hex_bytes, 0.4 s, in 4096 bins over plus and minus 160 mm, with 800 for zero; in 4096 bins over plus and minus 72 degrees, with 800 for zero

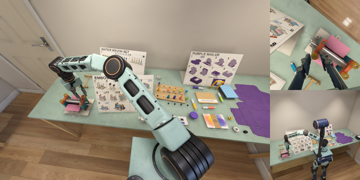R -392 619 415, 0 100 0, -71 0 -70, 32. Base. Head 6 53. Camera 755, 0 80 60, 100 0 0

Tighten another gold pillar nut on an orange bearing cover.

8008008008027FFB6BE71800800800800800
